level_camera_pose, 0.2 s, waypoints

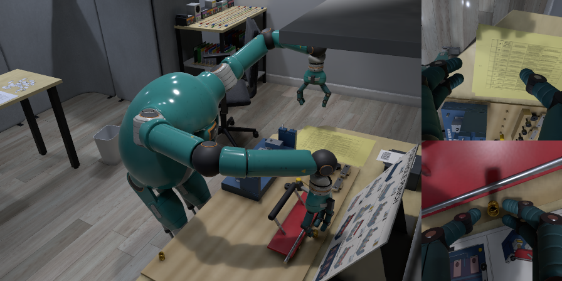R 250 809 802, -1 100 0, 77 1 63, 27, tips 0 -23 145, 12 22 146, -12 21 147. L 383 708 1430, 0 100 -1, 88 0 -48, 75, tips 0 46 145, 12 -46 146, -12 -46 146. Base. Camera 852, -4 52 86, 100 7 0
R563702451499600500577501563027t500500500i500500500m500500500 L596677608500600499588500452075t500500500i500500500m500500500 B500500500

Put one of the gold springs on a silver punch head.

R563705451499600500577501563028
